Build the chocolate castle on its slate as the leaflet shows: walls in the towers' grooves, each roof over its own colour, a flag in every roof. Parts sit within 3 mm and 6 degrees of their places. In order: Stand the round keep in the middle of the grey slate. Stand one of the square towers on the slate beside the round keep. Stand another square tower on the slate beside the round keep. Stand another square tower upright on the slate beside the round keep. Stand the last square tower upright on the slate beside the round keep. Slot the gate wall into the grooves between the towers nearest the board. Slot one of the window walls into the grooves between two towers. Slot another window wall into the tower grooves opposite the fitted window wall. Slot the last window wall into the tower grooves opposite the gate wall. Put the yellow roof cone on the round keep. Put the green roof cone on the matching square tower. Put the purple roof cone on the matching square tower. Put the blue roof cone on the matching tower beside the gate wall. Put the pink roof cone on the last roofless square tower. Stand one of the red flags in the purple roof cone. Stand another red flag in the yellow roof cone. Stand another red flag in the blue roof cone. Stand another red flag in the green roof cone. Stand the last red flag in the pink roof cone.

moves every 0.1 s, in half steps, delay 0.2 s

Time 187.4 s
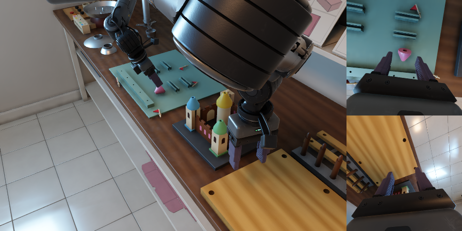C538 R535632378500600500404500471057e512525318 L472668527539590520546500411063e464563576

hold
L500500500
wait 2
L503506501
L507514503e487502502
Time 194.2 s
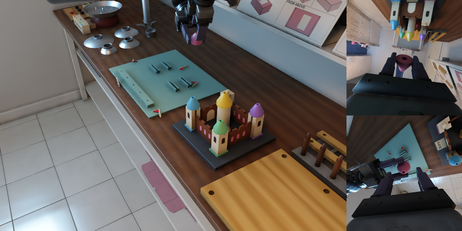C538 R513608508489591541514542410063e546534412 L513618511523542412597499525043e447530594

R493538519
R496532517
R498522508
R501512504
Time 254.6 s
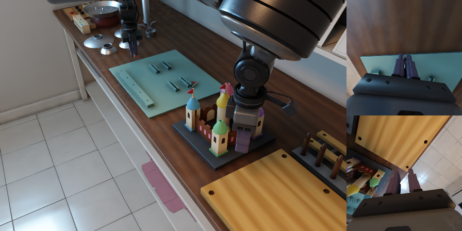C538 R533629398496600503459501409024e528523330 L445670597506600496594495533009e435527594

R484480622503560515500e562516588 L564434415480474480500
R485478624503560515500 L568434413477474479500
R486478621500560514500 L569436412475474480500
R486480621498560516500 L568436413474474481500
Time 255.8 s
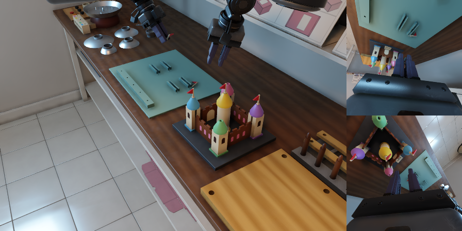C538 R523615479472594519407469520024e549535392 L490629539554575462558500582009e424510593

R487482609491548520500e490484590 L561458425475486490500
R490482598493540514500e484490582 L555468433480488491500
R489484586493532512500e479498571 L548480442485492495500
R491488570497520509500 L543494453492496498500
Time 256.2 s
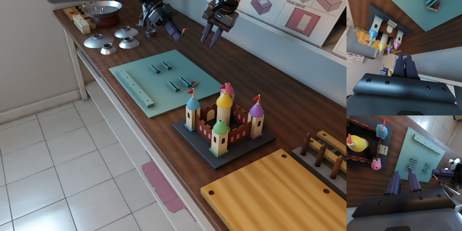C538 R520611500467592523422460548024e546534412 L501621525562565456550510586009e430517594

R496490555499510506500 L538504463496498498500
R499494534 L530514473
R499496520 L522520483
L514516489
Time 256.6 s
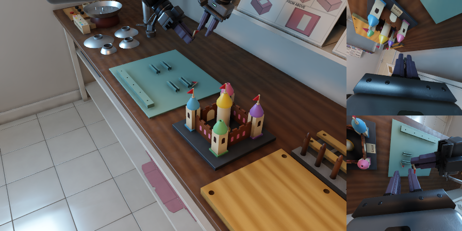C538 R519609513465590524430458557024e542533424 L510621517564562455548513587009e437525594

L508508495
R500500500500502500500
hold
hold
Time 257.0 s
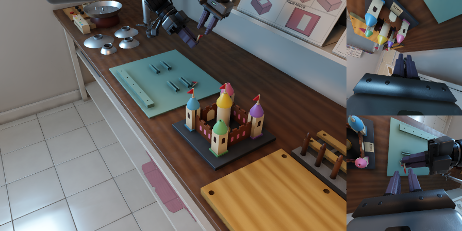C538 R519609514465591524430458557024e542533424 L512624515564562455548513587009e440528594

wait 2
R498504501499502498500
R495510503496504498500
R490522507492508498500
R488530510491510497500
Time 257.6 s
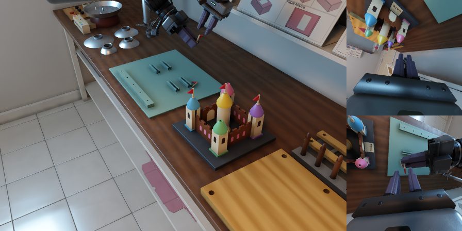C538 R518610514467591523431460560024e541534425 L512624515564562455548513587009e440528594

R488532510493506497500
R490530507
R493520504
R497510502
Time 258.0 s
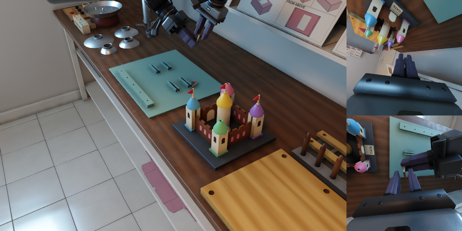C538 R516616516469593521433463564024e538536430 L512624515564562455548513587009e440528594

hold
hold
R500500500500500500476
hold
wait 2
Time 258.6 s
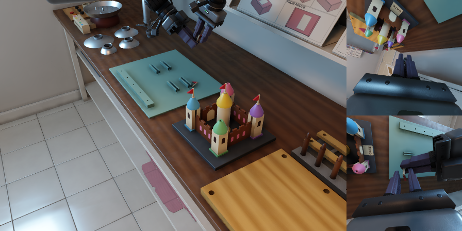C538 R515618516469593521433463564024e537537430 L512624515564562455548513587009e440528594

hold
hold
hold
hold
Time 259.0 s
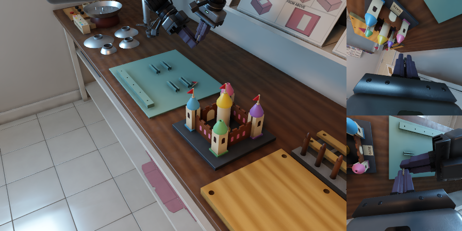C538 R515618516469593521433463564004e537537430 L512624515564562455548513587009e440528594

L500500500500500500521
hold
hold
hold
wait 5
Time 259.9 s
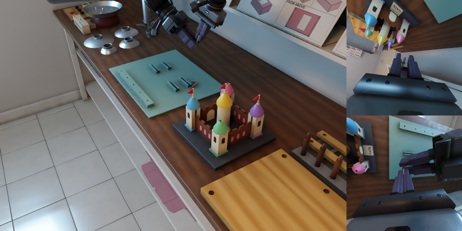C538 R515618516469593521433463564004e537537430 L512624515564562455548513587030e440528594

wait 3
R503492498 L493494504
R507478493 L486490511501500502497
R513458484 L476492530505502504500
R520446472501492497500e527450473 L473502546512504507500
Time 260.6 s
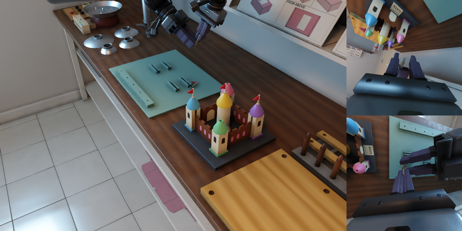C538 R516615515469593521433463564004e538536429 L511622516564563455548513587030e438526594

R519460449506470491500e535442458 L486534555523510516500
R517486424511448483500e534458439 L500568555532514524500
R513506413515430479500e530470435 L509588554537516531500
R509514415516418477500e524470441 L511592553539518534500e568536499
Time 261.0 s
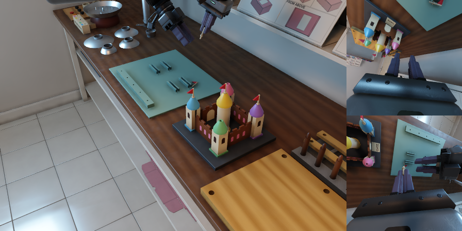C538 R520608505472594519418466546004e545526420 L507630527553576462553505585027e436522594

R509516418515414476500e518470447 L515592552540520536500e587544494
R509520418514416477500e514470452 L516590550538522537500e602550484
R507522419512414478500 L511590543536522536500e607554473
R508524421510412479500 L513584539532520534500e609550465
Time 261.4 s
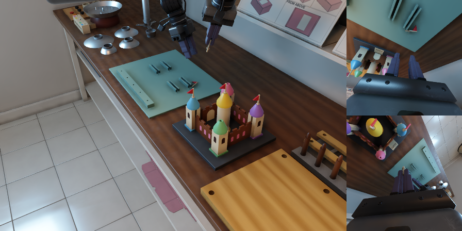C538 R522612484479597514405483476004e550520408 L510652540522596483567497574027e454532593

R506526422509414480500e507486460 L510574530525516531500
R505526423507414481500e505492461 L507564522521512525500
R504528421505412482500e504486466 L503554512511508514500
R505530423504410483500e504480469 L501544504504504507500e516518485
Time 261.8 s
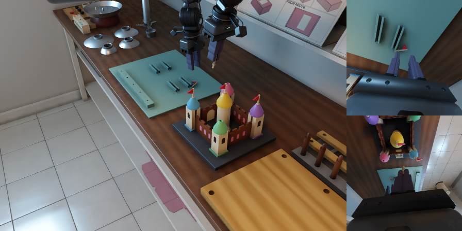C538 R524617469486599509433497426004e552516399 L512666546503600498575499566027e474542585

R504532426503410486500e503484472 L499530503
R504534426502412484500e502486477 L500518500
R504536426500414486500e501490480
R505536430498416489500e502504475
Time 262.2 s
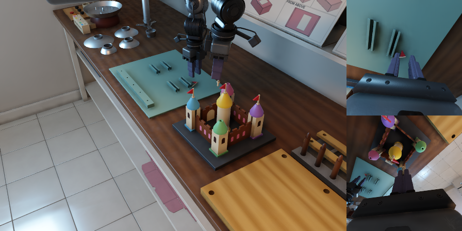C538 R525624452493600504495504400004e552512392 L512674546500600500576500565027e477547581

R503540438497428492500e500532460 L501500502
R501540447497446492500e497550452
R502540463497468495500e494556458
R501540480499486498500
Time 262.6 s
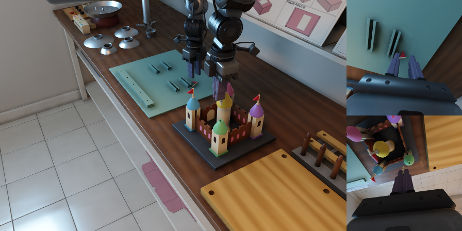C538 R526632438499600501547501412004e552518384 L512674546500600500576500565027e477547581

R500530493
R499516498e496522493
R500506500e497514492
Re499504498
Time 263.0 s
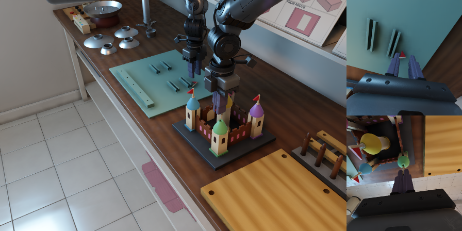C538 R526639435500600500552500415004e551525381 L512674547500600500576500565027e477547581

hold
R501500502
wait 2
R500500500500498500500
R498502501
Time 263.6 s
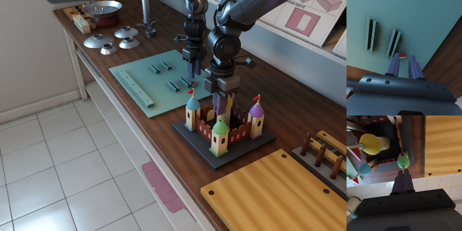C538 R526639435500600500552500415004e551526381 L512674547500600500576500565027e477547581

R498508501
R498514501
R500518500
R500520500
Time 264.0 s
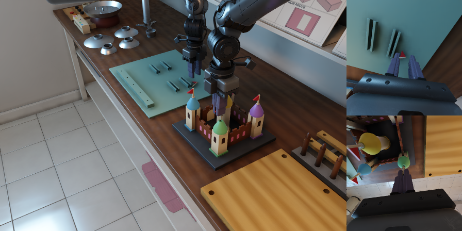C538 R525641435500600500553500415004e551527381 L512674547500600500576500565027e477547581

R500518500e496518498
R500512500e495520492
hold
hold
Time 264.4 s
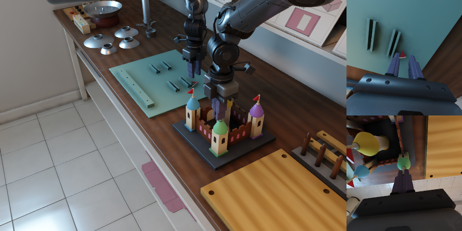C538 R525644435500600500553500415004e550531381 L512674547500600500576500565027e477547581

hold
R500502500500500500523
hold
hold
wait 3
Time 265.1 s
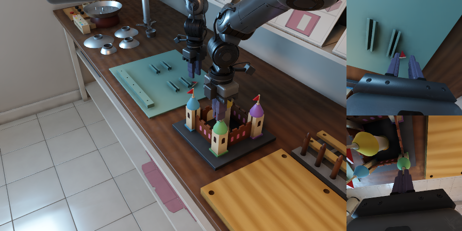C538 R525644435500600500553500415006e550531380 L512674546500600500576500565027e478547581

hold
hold
hold
hold
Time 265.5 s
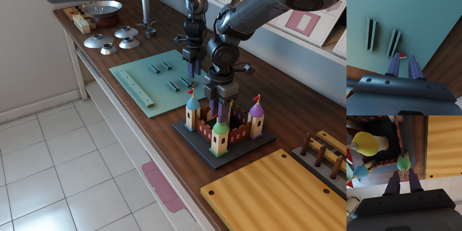C538 R525645435500600500553500415027e550531380 L512674547500600500576500565027e477547581

L501492497500500500505
L500482493500502500500
L500478478500506500500
L499478462500508500500
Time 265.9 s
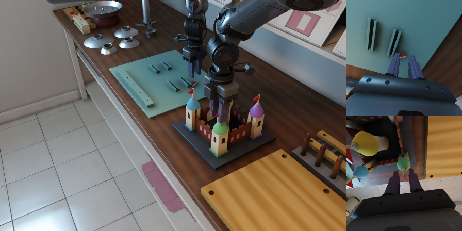C538 R525645435500600500553500415027e550531380 L512672546500600500576500565027e477546582

L499488448500510500500
L498502449500510500500
R500500500 L499518465500506500500
L499528484
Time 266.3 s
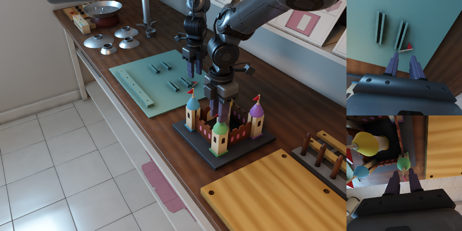C538 R526645435500600500553500415027e550531380 L512670535500600500581500559032e480547580

L501522497
L500512500
L498506501
hold
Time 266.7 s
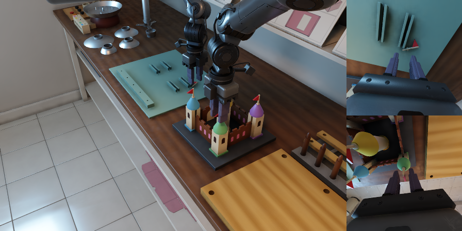C538 R525645436500600500553500415027e550531380 L512674534500600500581500558032e481550577

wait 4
L502502499
L503504501
L502508499
L500514500
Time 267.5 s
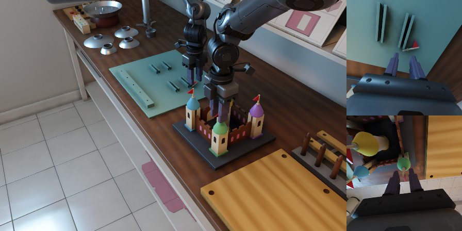C538 R525645436500600500553500415027e550531380 L512674534500600500581500558032e482551577

L500520500
L502524499e513510487
L501526502
L501520502
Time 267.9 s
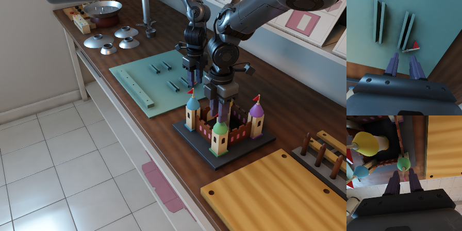C538 R525645436500600500553500415027e550531380 L512678534500600500581500558032e483553575

L498512501
L500506500
hold
hold
